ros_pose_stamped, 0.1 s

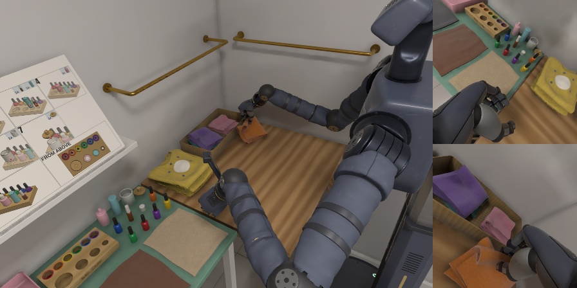R 630 -330 87, 5 -16 -99, 98 -18 8, 5, tips 13 31 125, 22 49 125, 4 52 127, -12 47 122, -28 49 110. L 488 232 153, 24 -74 -63, -57 -63 53, 31, tips 15 -24 124, 21 -70 125, 4 -70 125, -12 -69 122, -28 -72 110. Base. Camera 90 825 858, 44 -69 -58, -87 -48 -8
right_pose: {position: {x: 0.6297, y: -0.3301, z: 0.0868}, orientation: {x: 0.768, y: 0.635, z: -0.032, w: 0.075}}
right_gripper: {position: 0.0049}
right_thumb: {thumb_x: 0.0133, thumb_y: 0.0306, thumb_z: 0.1252}
right_index: {index_x: 0.0215, index_y: 0.0492, index_z: 0.1253}
right_middle: {middle_x: 0.0040, middle_y: 0.0519, middle_z: 0.1273}
right_ring: {ring_x: -0.0124, ring_y: 0.0474, ring_z: 0.1220}
right_little: {little_x: -0.0279, little_y: 0.0489, little_z: 0.1097}
left_pose: {position: {x: 0.4878, y: 0.2318, z: 0.1528}, orientation: {x: 0.873, y: -0.227, z: 0.231, w: 0.364}}
left_gripper: {position: 0.0306}
left_thumb: {thumb_x: 0.0152, thumb_y: -0.0241, thumb_z: 0.1243}
left_index: {index_x: 0.0211, index_y: -0.0696, index_z: 0.1250}
left_middle: {middle_x: 0.0037, middle_y: -0.0698, middle_z: 0.1249}
left_ring: {ring_x: -0.0122, ring_y: -0.0694, ring_z: 0.1219}
left_little: {little_x: -0.0278, little_y: -0.0717, little_z: 0.1095}
base: {forward: 0.0000, left: 0.0000, turn_left: 0.000}

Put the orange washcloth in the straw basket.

right_pose: {position: {x: 0.6411, y: -0.3326, z: 0.0967}, orientation: {x: 0.757, y: 0.648, z: -0.024, w: 0.082}}
right_gripper: {position: 0.0000}
right_thumb: {thumb_x: 0.0179, thumb_y: 0.0593, thumb_z: 0.1152}
right_index: {index_x: 0.0192, index_y: 0.0355, index_z: 0.1194}
right_middle: {middle_x: 0.0048, middle_y: 0.0411, middle_z: 0.1215}
right_ring: {ring_x: -0.0123, ring_y: 0.0469, ring_z: 0.1218}
right_little: {little_x: -0.0278, little_y: 0.0489, little_z: 0.1097}
left_gripper: {position: 0.0304}
left_thumb: {thumb_x: 0.0150, thumb_y: -0.0238, thumb_z: 0.1237}
left_index: {index_x: 0.0212, index_y: -0.0695, index_z: 0.1250}
left_middle: {middle_x: 0.0037, middle_y: -0.0698, middle_z: 0.1248}
left_ring: {ring_x: -0.0122, ring_y: -0.0686, ring_z: 0.1218}
left_little: {little_x: -0.0278, little_y: -0.0714, little_z: 0.1090}
